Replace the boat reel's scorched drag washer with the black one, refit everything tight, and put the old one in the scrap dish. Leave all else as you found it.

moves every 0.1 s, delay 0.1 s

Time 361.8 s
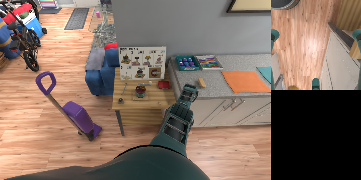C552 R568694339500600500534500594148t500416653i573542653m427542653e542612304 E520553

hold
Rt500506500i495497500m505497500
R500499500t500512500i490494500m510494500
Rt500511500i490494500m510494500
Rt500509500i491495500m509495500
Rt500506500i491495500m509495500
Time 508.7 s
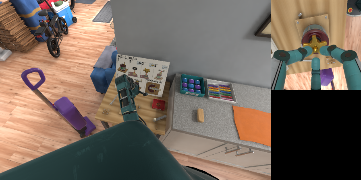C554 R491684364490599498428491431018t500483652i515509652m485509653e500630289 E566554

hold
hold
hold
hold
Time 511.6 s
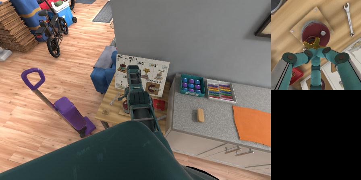C554 R491684364487599512507489599000t500494652i507504653m495503653e506604313 E566554

R499501501490558506500
R499501501489558505500
R499501501488557504500m508495495
R499502501488557503500
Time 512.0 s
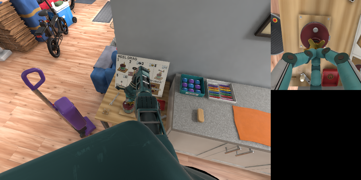C554 R491684364489599507571503571000t500494652i506503652m494503654e511611308 E566554

R500502502488558501500
R500502501489559500500
R500502500492559500500
R500502500495559499500
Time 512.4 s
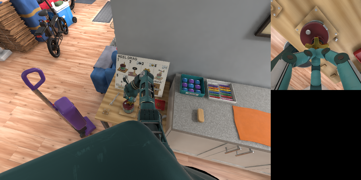C554 R491684364489599497599510486000t500494652i505503652m495503653e513626296 E566554

R499502500495559498500
R499502500496554498500
R499502501497545498500
R500502501499531499500
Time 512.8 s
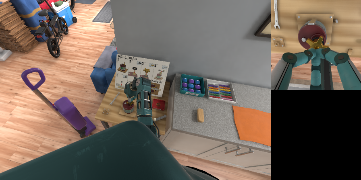C554 R491684364489599497566505425000t500493653i506503652m495503653e511633287 E566554

R500501501500515499500
hold
hold
hold
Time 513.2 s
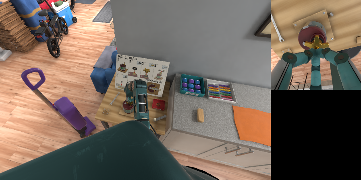C554 R491684364489599498543503410000t500493653i506503652m493504654e509635284 E566554

R500500500t500502498i497498498m505497496
R500498500t500495499i504502500m497502498
R500496501t500490500i509505501m492504499
R501494501i509505501
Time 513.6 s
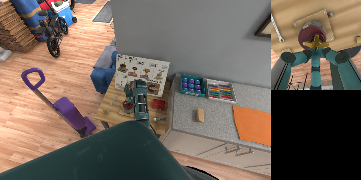C554 R491684364490599498543503410004t500489652i509505652m491505652e509635283 E566554

R501493501t500494501
R501495500m497502500
Rt500499500
hold
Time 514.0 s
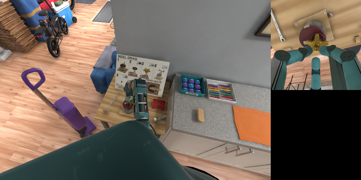C554 R491682364490599499543503410017t500483653i515509653m486508652e509635284 E566554

hold
R500501500501486500500
R500503500503471500500
R501502500504457501500
R501501500505448501500
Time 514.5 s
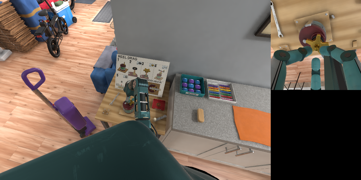C554 R491683364491600498565505424018t500483653i515509653m485509652e511633287 E566554

R501500502506443501500
R500500501506442501500
R500500501508442501500
R500500500510442501500
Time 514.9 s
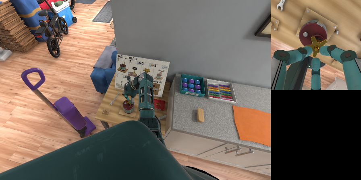C554 R491683364491600499599509495018t500483653i515509653m485509652e513623299 E566554

R500500499511443500500
R499499499512442499500
R499500499511442497500
R499500500510443496500
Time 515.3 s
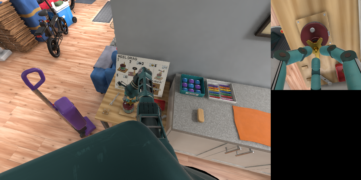C554 R491683364488599507571503570018t500483653i515509653m485509652e510611309 E566554

R499500500510442495500
R499499499509442495500
R499500499508442494500
R499500500507442493500
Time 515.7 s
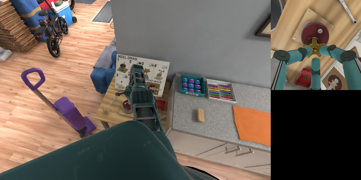C554 R491683364487599511508490599018t500483653i515509653m485509652e506604312 E566554

R500501500506442493500
R500501500505442493500
R500501500504442494500
R499501500503442494500
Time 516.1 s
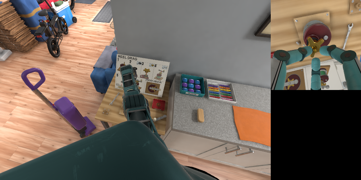C554 R491683364487599509432485572018t500483653i515509653m485509652e499609308 E566554

R499501501502441496500
R500501501502441497500
R500501500502442498500
R500501499503443498500
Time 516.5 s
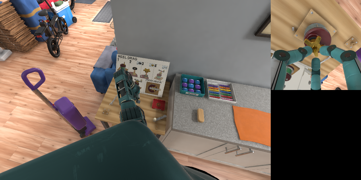C554 R491683364489599501401489499018t500483653i515509653m485509652e496620299 E566554

R500501499504451499500
R501501499504462500500
R501502500502478501500
R500502500
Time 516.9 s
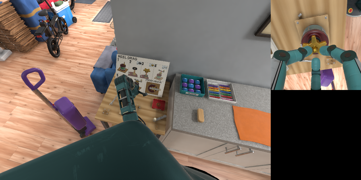C554 R491684364490600498427492432018t500483653i515509653m485509652e500630289 E566554

R499502500
R499501500501500500500
hold
hold
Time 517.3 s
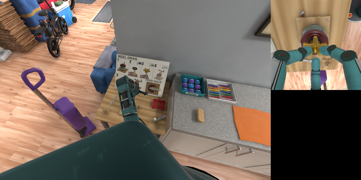C554 R491684364490599498430492429018t500483653i515509653m485509652e500631288 E566554

hold
hold
Rt500505500i495497500m504498500
R501500501
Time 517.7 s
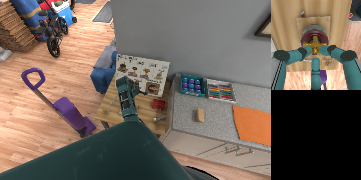C554 R491684364490600499430492429017t500484653i515508653m485508652e500631288 E566554

Rt500505500i495497500m504498500
Rt500505500i495497500m504498500
Rt500505500i495497500m504498500
Rt500505500i495497500m504498500
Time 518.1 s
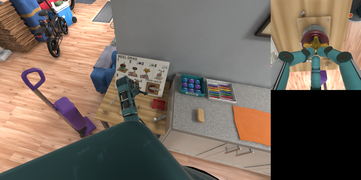C554 R491684364490600499430492429004t500490653i508505653m490506653e500631288 E566554

Rt500505500i495497499m504497500
Rt500501500i498499499m505497500
Rt500503498i496497497m503499498
R499501500t500506497i492495495m506497496
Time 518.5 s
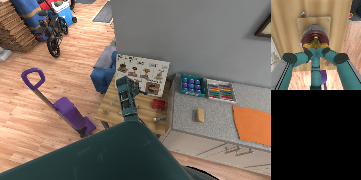C554 R491684364490600499430492429000t500492653i507504653m493504653e500631289 E566554

Rt500505498i494496497m503498497
Rt500504498m503498497
R499501500499507500500i494496497m505497497
R499502500498520499500t500505497i493496496
R499502500497536499500i492495495m506497497
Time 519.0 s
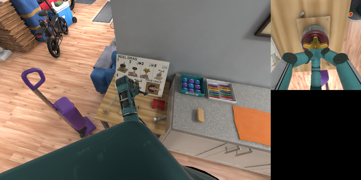C554 R491684364490600499422492438000t500494652i505503653m494504652e499629290 E566554

R499501500497548500500
R499501500498556501500
R499502499499559501500
R500502499500559502500
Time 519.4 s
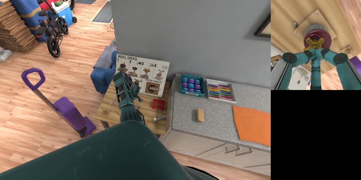C554 R491684364490599504401490507000t500494652i505503652m494504652e496620300 E566554

R500502499500559503500
R500502500499559505500
R500502500497559506500
R500502500496559507500
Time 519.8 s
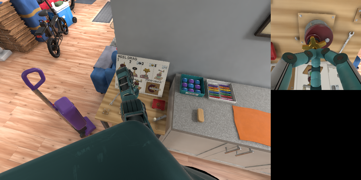C554 R491684364491599511438485577000t500494652i505503652m494503652e498609309 E566554

R500502500496559507500
R500501501495559507500
R501502501494559507500
R500502501493559506500
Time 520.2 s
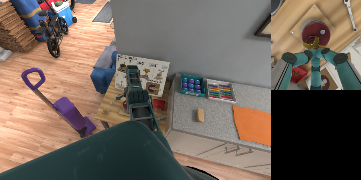C554 R491684364493599512516489598000t500494652i505503652m494503651e504604313 E566554

R500502500492559506500
R500502500492559505500
R501502500491558504500
R500502500491558502500
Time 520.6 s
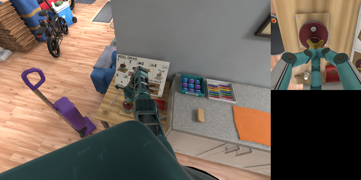C554 R491684364495600507577500564000t500493652i506503653m495503651e509612308 E566554

R500502501492559501500
R500502500493560500500
R500502499496560500500
R500503499498559500500
